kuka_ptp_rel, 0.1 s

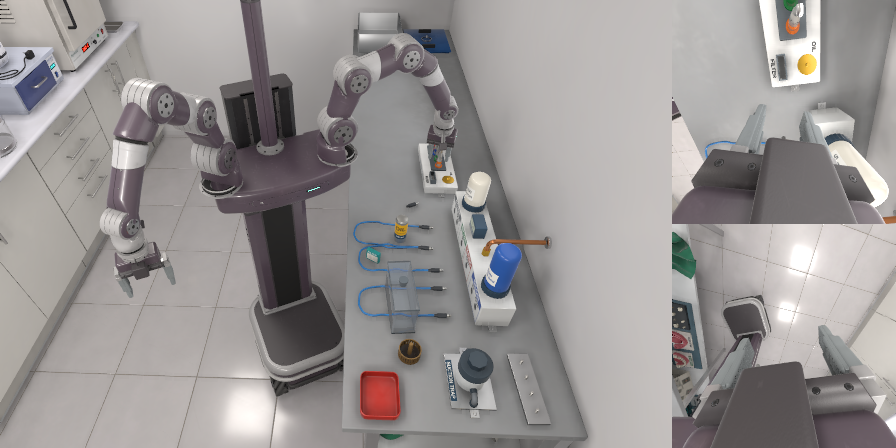R joints 44 14 24 104 0 37 -44, 318 -436 280, 0 0 -100, 0 -100 0, 94. L joints 87 18 45 85 -17 27 66, 52 595 204, -13 12 -98, 67 75 0, 50. Torso joints 878. Base. Camera 1148 -258 1197, -65 26 -71, 38 92 -1

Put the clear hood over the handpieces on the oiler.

L: PTP_REL {A1 -3.23, A2 -2.52, A3 1.13, A4 3.11, A5 0.43, A6 -1.54, A7 -0.46}
